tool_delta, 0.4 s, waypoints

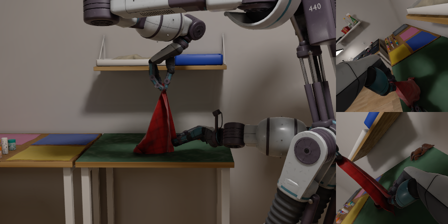R 30 382 1883, -95 29 9, 9 0 100, 0, tips 20 47 154, 31 63 155, 6 60 154. L -24 168 1892, 1 100 -7, 100 0 2, 0, tips 21 -48 154, 31 -63 155, 6 -61 155. Base. Camera 1202, 0 14 99, 100 1 0

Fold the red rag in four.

R513518490514488493500t503521493i499486495m501495497 L493488495504504515500t502480493i498515494m501507496 B500500500
